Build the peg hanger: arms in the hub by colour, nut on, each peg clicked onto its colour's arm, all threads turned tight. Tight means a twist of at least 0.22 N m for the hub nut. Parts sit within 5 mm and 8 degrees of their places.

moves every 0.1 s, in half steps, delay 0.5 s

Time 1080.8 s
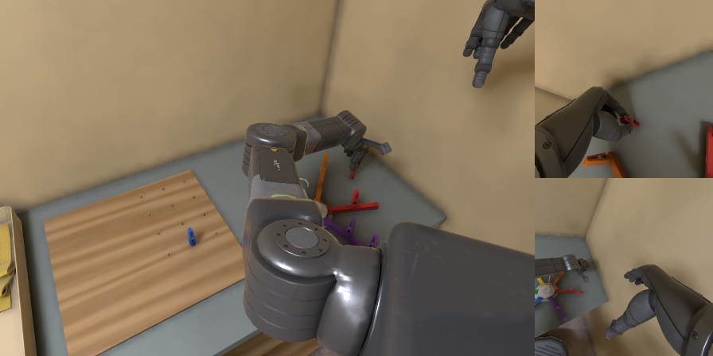C544 R586561384500600499533501594096t515488623i521606624m504606625r487607622l472604602e643534321 L573676448500600500440500420002t515467625i516443627m507457574r490460566l479461560e503605377

L509452476501516498500m500500497r500500497l500500498e480474506
L517454450500534500500
L527468420500554500500m500500497r500499497l500500498
L535488393498570499500
L541496382498580499500m500500497l500499498
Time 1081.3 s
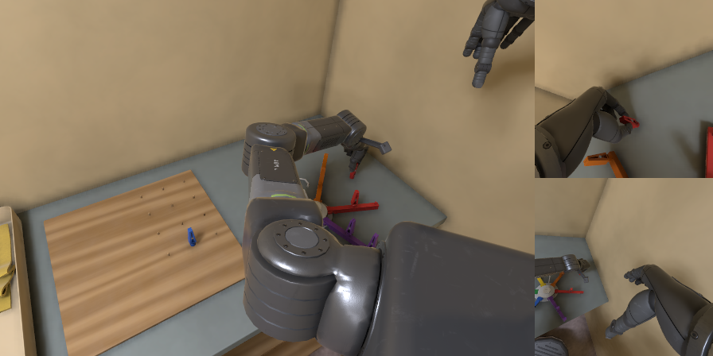C544 R586561384500600499533501594096t515488623i521606624m504606625r487607622l472604602e643534321 L573675448500600500440500420001t515466624i517443626m507456570r490460562l479461556e503605377

L539498390498574499500r499499499
L532498413498560499500
L520498443498538499500m500499498r499499499l500499499
L512498470498520499500
hold
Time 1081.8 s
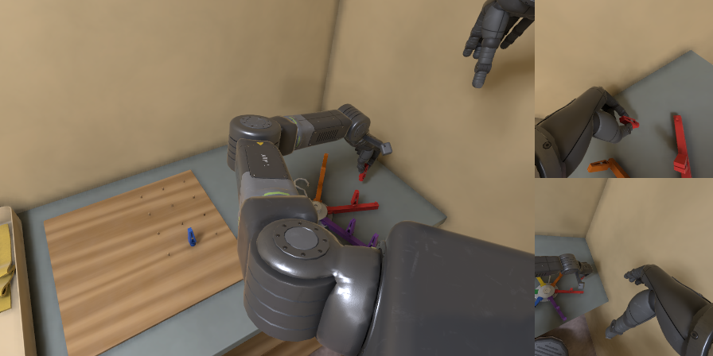C544 R586561384500600499533501594096t515488623i521606624m504606625r487607622l472604602e643534321 L577667435500600500418500443001t515466624i516444626m507456566r491459558l479460553e495602377

Lt502489497r500499499
hold
hold
L501498498
L500500500501498498500
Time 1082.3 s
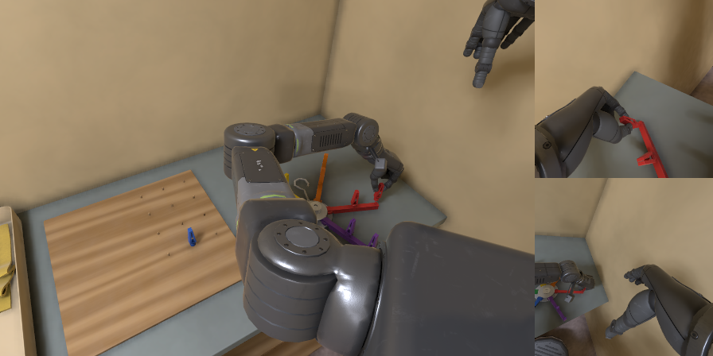C544 R586561384500600499533501594096t515488623i521606624m504606625r487607622l472604602e643534321 L584667417501600499402501483002t515466624i516444626m507455563r490458556l478459551e494605376

L500506500
L500510500
L501512498
L501512498e504502500
L501512498e504500500
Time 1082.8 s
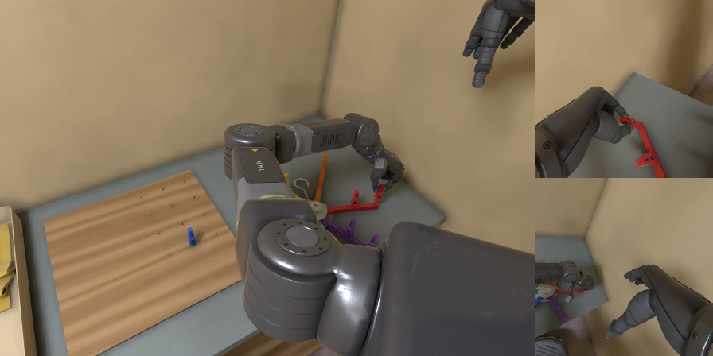C544 R586561384500600499533501594096t515488623i521606624m504606625r487607622l472604602e643534321 L584667417501600499401501483002t515467624i516444626m507455562r490457556l478459551e494605376

L499514497
L497518496
L497520496
hold
hold
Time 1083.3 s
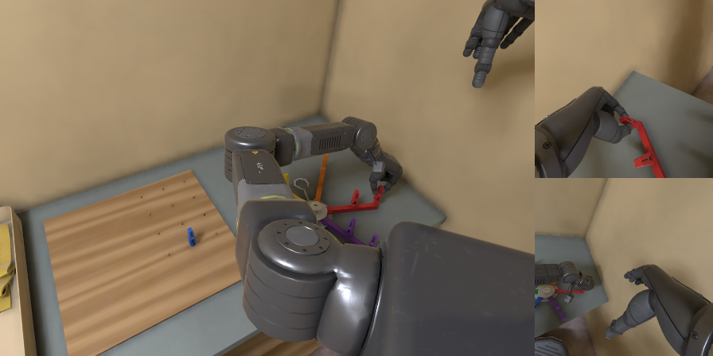C544 R586561384500600499533501594096t515488623i521606624m504606625r487607622l472604602e643534321 L584670417502600499402502482002t515467624i516444626m507455562r490457556l478459551e494606375

hold
L497516492t502484495i503515494
Li503516493
L498520490
L497524492
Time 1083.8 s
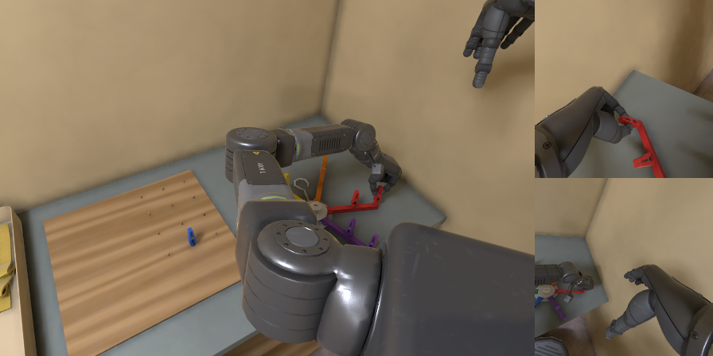C544 R586561384500600499533501594096t515488623i521606624m504606625r487607622l472604602e643534321 L584671418503600500402503482002t515467624i516444626m507455562r490457556l478459551e495607375

L497530492
L494530493
L495530491
hold
hold
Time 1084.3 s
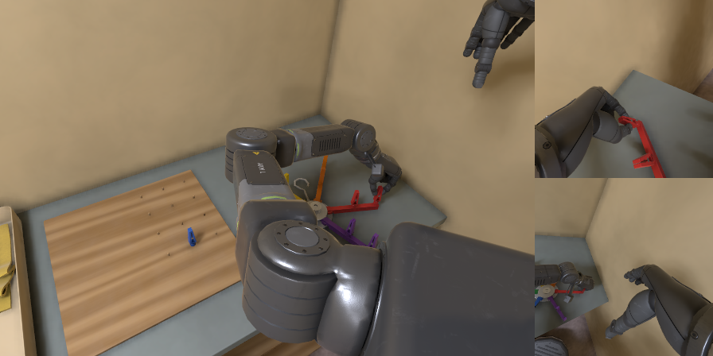C544 R586561384500600499533501594096t515488623i521606624m504606625r487607622l472604602e643534321 L584671417503600500402503482002t515466624i516444625m507455562r490457556l478459551e495607375

Lt503483494i503517493
L494528488
L494532488
L494534488
L493532492
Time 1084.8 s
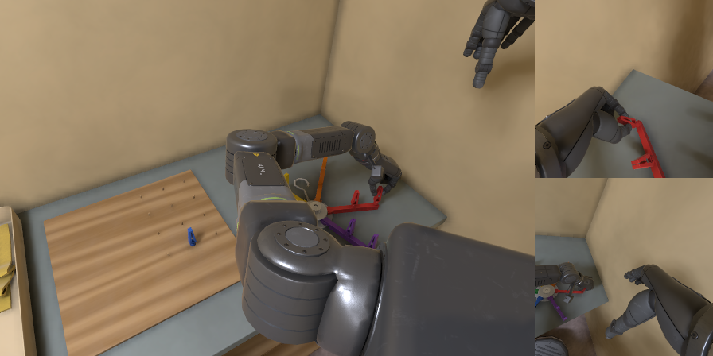C544 R586561384500600499533501594096t515488623i521606624m504606625r487607622l472604602e643534321 L584672417503600500402503482001t513466624i516444625m507455562r490457556l478459551e495607375

L493536492
hold
hold
hold
L495526496
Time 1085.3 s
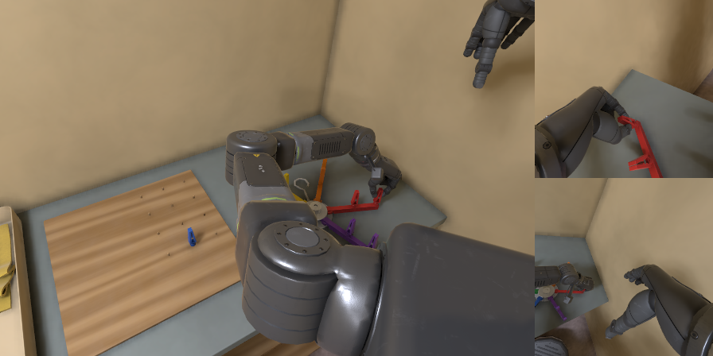C544 R586561383500600499533501594096t515488623i521606624m504606625r487607622l472604602e643534321 L584673417503600500402503482002t513466624i516444625m507455562r490457556l478459551e495608375

L497516496
L499506497
L500498500498498504500
L497498505499494502500
L497500512500488500500
L492500521500482500500
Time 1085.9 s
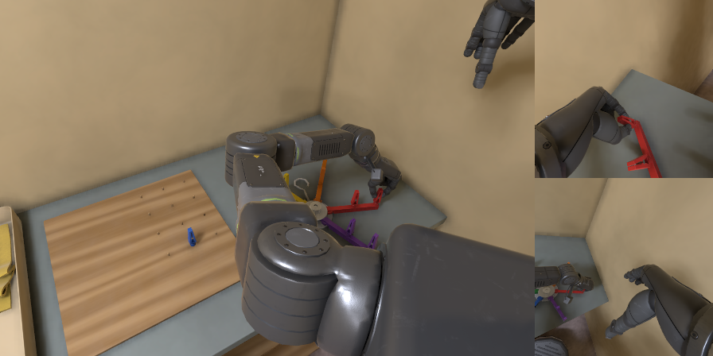C544 R586561383500600499533500594096t515488623i521606624m504606625r487607622l472604602e643534321 L584673417503600500402503482002t513467623i516444625m507455562r490457556l478459551e495608375

L492500527500478500500
L491500529500480500500
L494500522500484500500
hold
L498500504500494500500
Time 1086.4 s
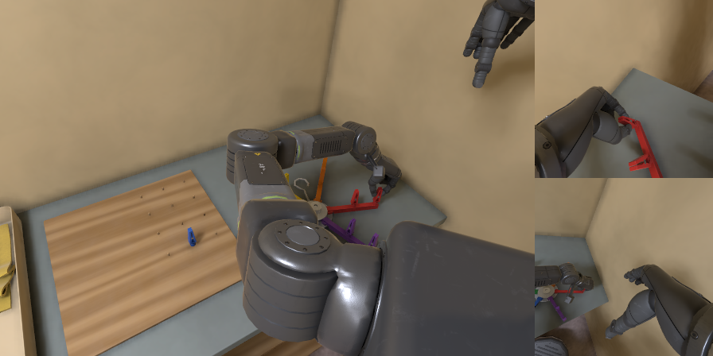C544 R586561384500600499533501594096t515488623i521606624m504606625r487607622l472604602e643534321 L584673418502600499402502480002t513467624i516445625m507455562r490457556l478459551e495607375

hold
hold
hold
L501500494501504503500
L502500490501508503500t502486496i502513495
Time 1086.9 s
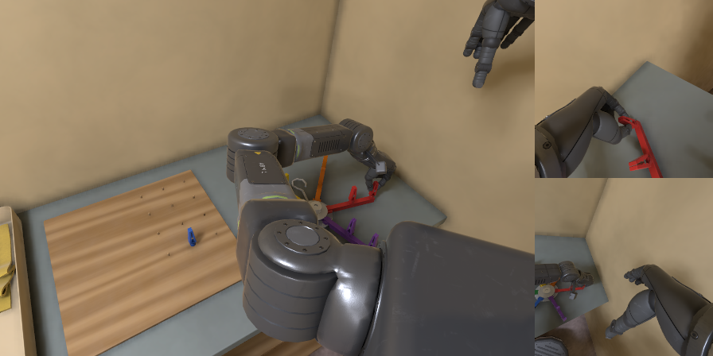C544 R586561384500600499533501594096t515488623i521606624m504606625r487607622l472604602e643534321 L583673424502600499406502465002t513467624i516445625m507455562r490457556l478459551e496607375

L504500486500510500500t501495499i501505499
L505500485500508500500t500501500i500499500
Lt500501500i500499500
L502498492500502500500t500499500i500501500
L501490494t501500500i500501500e498490504
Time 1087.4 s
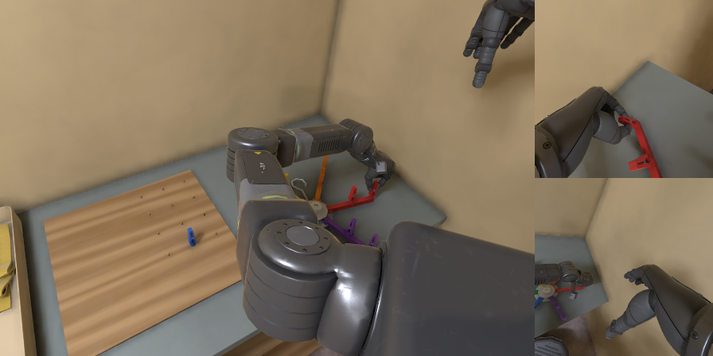C544 R586561384500600499533501594096t515488623i521606624m504606625r487607622l472604602e643534321 L583673424502600500406502465002t513467624i516444625m507455562r490457556l478459551e495607375

L500476496500502500500t501503499i500498499
L490454493500504500500t501509500i499490499m500502503r500500503l500500502
L474436490500508500500t502508500i499487499m500501507r500501504l500501503
L441442479500518500500t501503501i499491501m500501505r500502507l501502506
L409460468500528500500i500498501m500500504
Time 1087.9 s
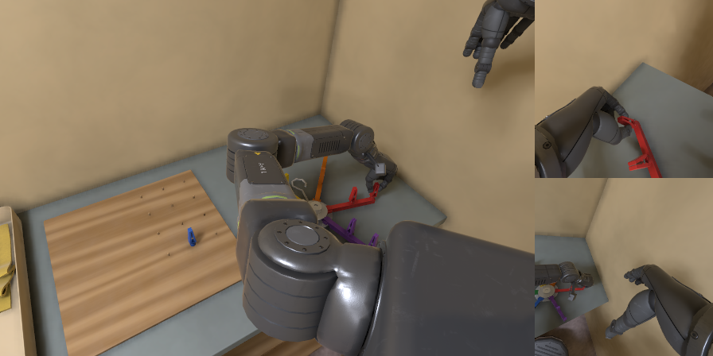C544 R586561384500600499533501594096t515488623i521606624m504606625r487607622l472604602e643534321 L583673422502600499405502470005t513469624i516442626m507455562r490457556l478459551e495607375

L377482455500538500500m499500506r500500504l500500503
L356492449500544500500r500500502l500500502e391494455
L347498445499548502500r500500502l500500502e394490448
L343498443499548502500e401488442
L348498443499548502500r500500502e413488441
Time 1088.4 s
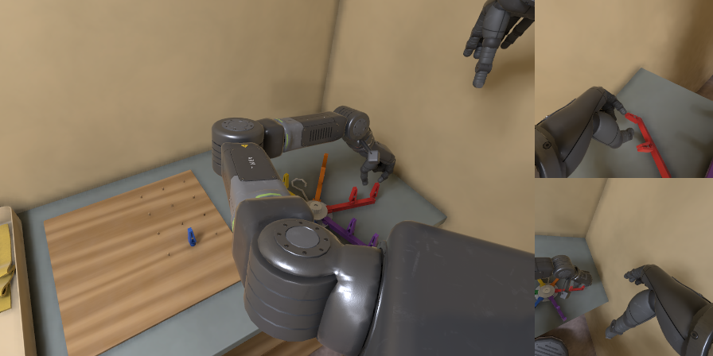C544 R586561384500600499533501594096t515488623i521606624m504606625r487607622l472604602e643534321 L576662419502600499403502478017t515476624i515430625m507457568r490459561l478460555e489602375

L345500444499548502500l501500501e417482436
L347500445500548500500
L345500444500548500500
L341500442499550502500
L343500443499548502500
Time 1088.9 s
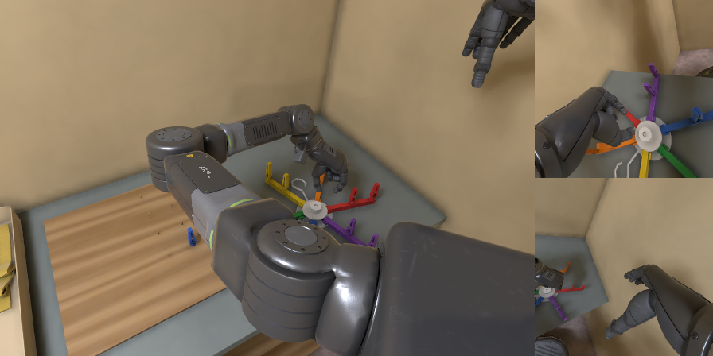C544 R586561384500600499533501595096t515488623i521606624m504606625r487607622l472604602e643534321 L541661407501600500401501514015t515475625i515432626m506457573r490459565l478461559e464600364

L342498445499548502500
L343498443499548502500
L347498445499548502500
L359500448499544502500
L383502458499536502500
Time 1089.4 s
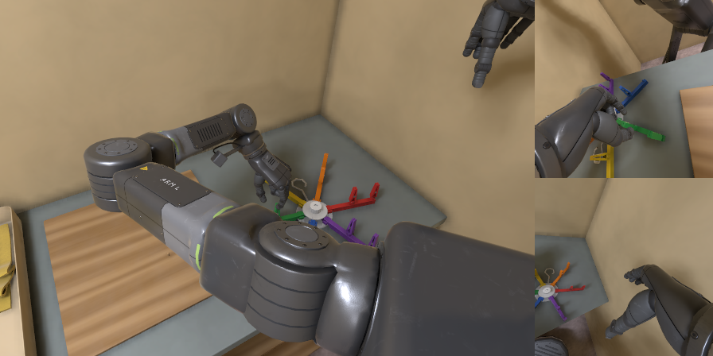C544 R586561384500600499533501594096t515488623i521606624m504606625r487607622l472604602e644534321 L503661395501600500414500551015t515475625i515432626m506457573r490459566l479461560e446595349

L411504469499528502500
L448514480499518502500
L476522491
L495518496
L501508498
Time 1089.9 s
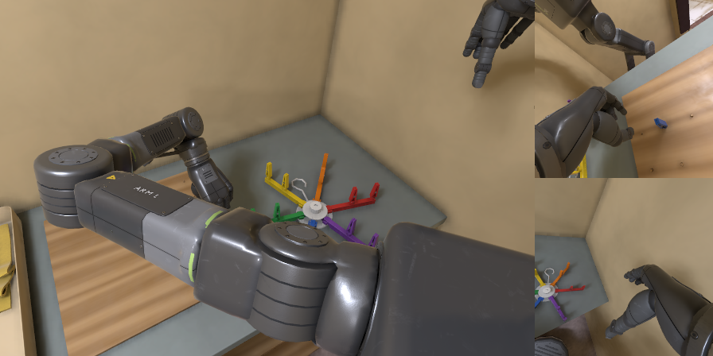C544 R586561384500600499533501594096t515488623i521606624m504606625r487607622l472604602e644534321 L468661382501600500439500579015t515475625i515432626m506457573r490459566l479461560e436589336

L501500498
hold
L501498498
hold
hold
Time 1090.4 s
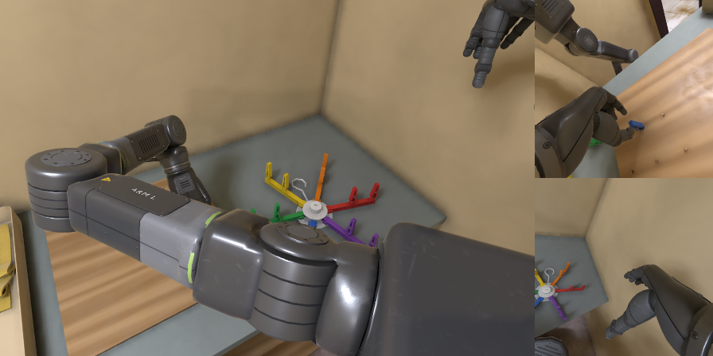C544 R586561384500600499533501594096t515488623i521606624m504606625r487607622l472604602e644534321 L458665379500600500447500585015t515475625i515432626m506457573r490459566l479461560e435588333

hold
hold
L503498499
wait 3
L502500501
L504506502
L504522502
L503536499500502500500
L501544498
L503542499t501497500i500504500
L501530498t501494500i500506500
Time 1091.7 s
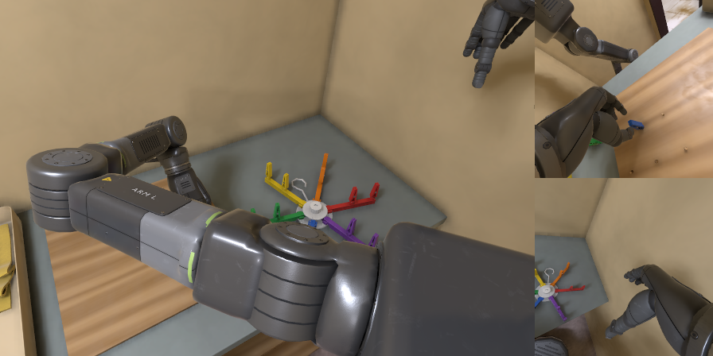C544 R586561384500600499533501594096t515488623i521606624m504606625r487607622l472604602e644534321 L458665379500600500447500585015t515475625i515432626m506457573r490459566l479461560e435588334

L503516499i500506500
L502504496t500495500i500506500m500500501
Lt499495500i500506500
Li501507500
L501498498t500495500i501507500
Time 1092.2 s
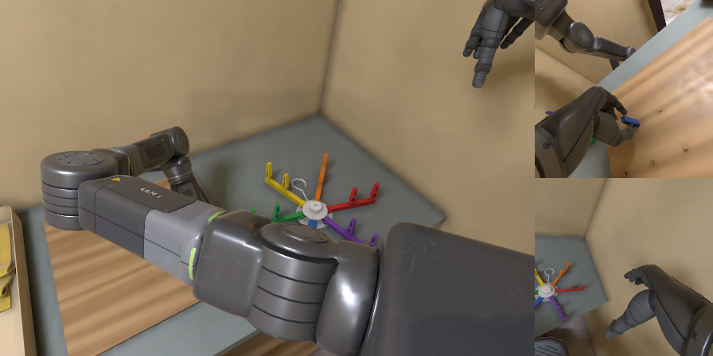C544 R586561384500600499533501594096t515488623i521606624m504606625r487607622l472604602e644534321 L458673380500600500448500585014t515474625i515432626m506457573r490459566l479461560e437591336

Lt501498499i501503499
Lt501493498i501507497m500500499r500500499l500500499
Lt501489496i501511495m500500497r500500497l500500497
L501492498t501487496i501512496
L503482499m500500497r500500497
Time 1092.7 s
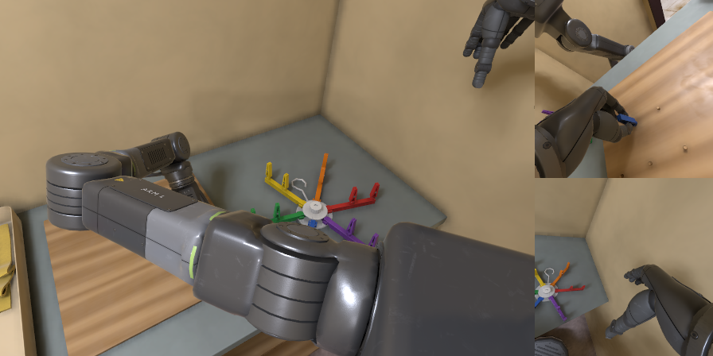C544 R586561384500600499533501594096t515488623i521606624m504606625r487607622l472604602e644534321 L458676379500600500448500585002t515467625i516441626m506457574r490459566l479461560e437592337

L512470497500496500500i502512496m500500497r500500497l501499498
L530462492500490500500m500500497l501499498
L562466485500480500500t502488496m500500497r500500497l501499498
L599480478500470500500m500500497r500500497l500500498
L632494470499460502500
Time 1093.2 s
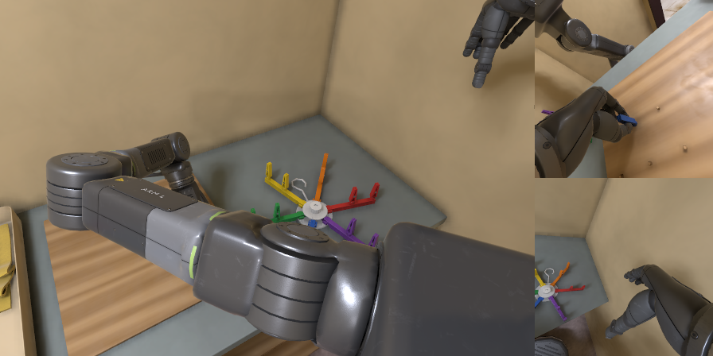C544 R586561384500600499533501594096t515488623i521606624m504606625r487607622l472604602e644534321 L458676379500600500448500585000t515465624i516443626m506457572r490459564l479460557e437592337

L656498466499452502500m500500497r500499497l500500498
L667498464500448500500
L672498464500446500500m500500497l500499498e508506520
L666498464498448499500e516512527
L658496466499450497500m500499498r499499499
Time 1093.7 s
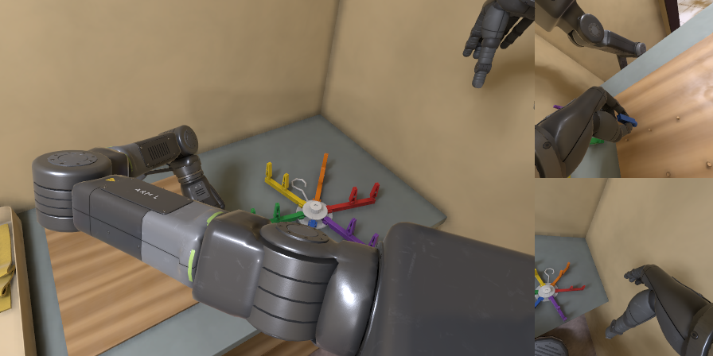C544 R586561384500600499533501594096t515488623i521606624m504606625r487607622l472604602e644534321 L468669378500600500438500579000t515465624i516443626m506456568r490459560l479459554e436589334

L632496470499458497500
L597498478501470498500
L557498487501482498500
L528500493
L511498496500496500500
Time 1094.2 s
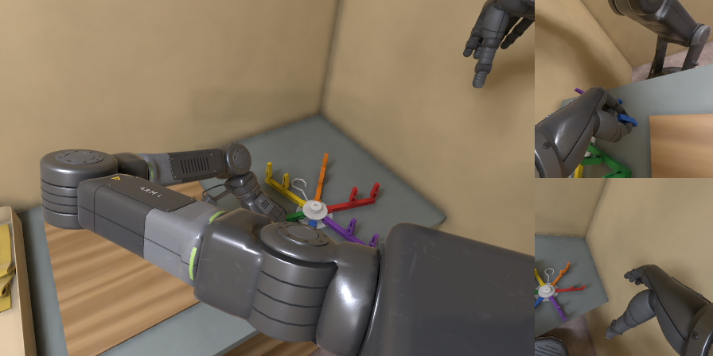C544 R586561384500600499533501594096t515488623i521606624m504606625r487607622l472604602e644535321 L507670369498600499412499547000t515465624i516443626m506456564r490458557l478459552e437590337

L504498497
hold
hold
L500500500500500496500
L500500500501500494500
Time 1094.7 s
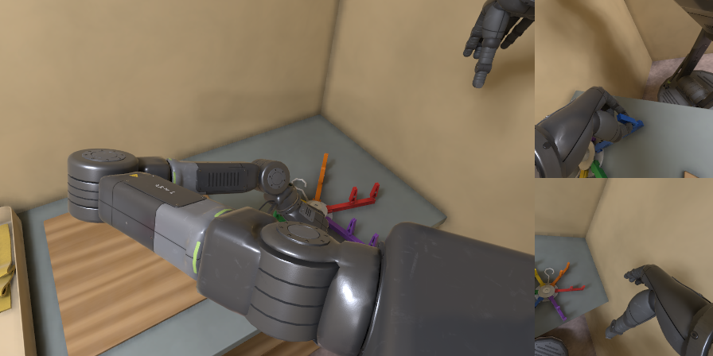C544 R586561384500600499533501594096t515488623i521606624m504606625r487607622l472604602e644534321 L527669365499600498404500526001t515465624i516443626m506455563r490458557l478459551e441595343

L500506500500500491500
L500508500
L501512498
L502510496
L502510496
